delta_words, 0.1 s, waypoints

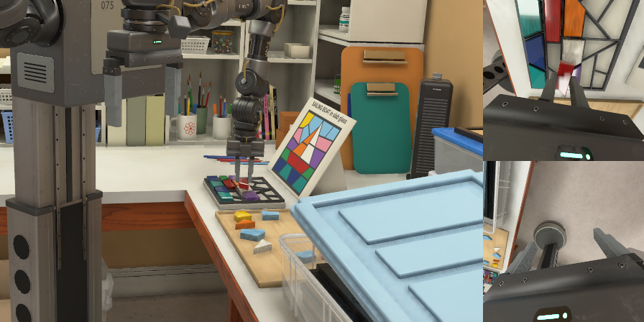R -135 205 1039, 0 100 0, -59 0 -81, 110. L 35 593 2062, 0 100 0, 100 0 6, 25. Base. Camera 673, 1 25 97, 100 -5 0

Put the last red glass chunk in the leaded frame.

R right 0 L left 27 down 8 away 18 ccw 10 close 25 B500500500
